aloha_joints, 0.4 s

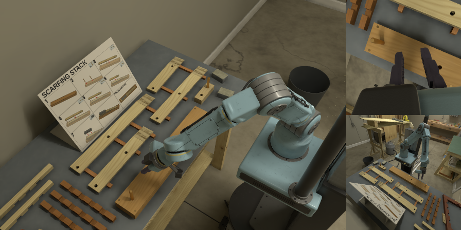R joints -74 37 -24 105 -25 9 44, 439 475 140, 53 30 -79, 54 -84 5, 28. Torso joints 530. Base. Camera 26 914 1167, 35 -53 -77, -83 -55 0
[-1.288, 0.641, -0.424, 1.833, -0.438, 0.157, 0.763, 0.38, 0.530, 0.000, 0.000, 0.000]

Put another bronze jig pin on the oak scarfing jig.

[-0.907, 0.481, -0.130, 2.041, -0.537, 0.117, 0.492, 0.38, 0.530, 0.000, 0.000, 0.000]
